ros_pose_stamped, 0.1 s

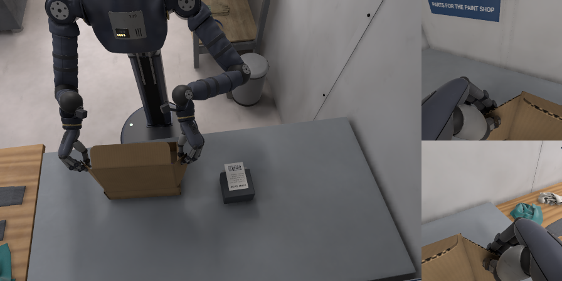R 621 -157 238, 45 42 -79, 72 -69 4, 0, tips 15 39 123, 20 51 125, 3 51 125, -12 51 121, -27 49 109. L 619 173 238, 46 -42 -78, -71 -70 -4, 0, tips 16 -41 123, 21 -54 125, 4 -53 125, -12 -52 120, -28 -51 109. Base. Camera 1089 205 1196, -49 7 -87, 9 100 3
right_pose: {position: {x: 0.6206, y: -0.1572, z: 0.2376}, orientation: {x: -0.867, y: -0.377, z: -0.307, w: 0.111}}
right_gripper: {position: 0.0000}
right_thumb: {thumb_x: 0.0152, thumb_y: 0.0390, thumb_z: 0.1233}
right_index: {index_x: 0.0202, index_y: 0.0509, index_z: 0.1253}
right_middle: {middle_x: 0.0030, middle_y: 0.0508, middle_z: 0.1249}
right_ring: {ring_x: -0.0120, ring_y: 0.0512, ring_z: 0.1207}
right_little: {little_x: -0.0272, little_y: 0.0490, little_z: 0.1093}
left_pose: {position: {x: 0.6192, y: 0.1731, z: 0.2379}, orientation: {x: 0.869, y: -0.369, z: 0.310, w: 0.107}}
left_gripper: {position: 0.0000}
left_thumb: {thumb_x: 0.0161, thumb_y: -0.0414, thumb_z: 0.1233}
left_index: {index_x: 0.0212, index_y: -0.0536, index_z: 0.1247}
left_middle: {middle_x: 0.0044, middle_y: -0.0530, middle_z: 0.1246}
left_ring: {ring_x: -0.0116, ring_y: -0.0524, ring_z: 0.1202}
left_little: {little_x: -0.0275, little_y: -0.0513, little_z: 0.1094}
base: {forward: 0.0000, left: 0.0000, turn_left: 0.000}

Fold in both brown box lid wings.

right_pose: {position: {x: 0.6176, y: -0.1485, z: 0.2365}, orientation: {x: -0.877, y: -0.351, z: -0.310, w: 0.105}}
right_thumb: {thumb_x: 0.0202, thumb_y: 0.0671, thumb_z: 0.1092}
right_index: {index_x: 0.0193, index_y: 0.0301, index_z: 0.1148}
right_middle: {middle_x: 0.0051, middle_y: 0.0419, middle_z: 0.1199}
right_ring: {ring_x: -0.0118, ring_y: 0.0497, ring_z: 0.1200}
right_little: {little_x: -0.0272, little_y: 0.0489, little_z: 0.1093}
left_pose: {position: {x: 0.6164, y: 0.1652, z: 0.2377}, orientation: {x: 0.879, y: -0.346, z: 0.311, w: 0.101}}
left_thumb: {thumb_x: 0.0191, thumb_y: -0.0684, thumb_z: 0.1093}
left_index: {index_x: 0.0192, index_y: -0.0356, index_z: 0.1167}
left_middle: {middle_x: 0.0049, middle_y: -0.0446, middle_z: 0.1203}
left_ring: {ring_x: -0.0113, ring_y: -0.0495, ring_z: 0.1191}
left_little: {little_x: -0.0273, little_y: -0.0519, little_z: 0.1094}
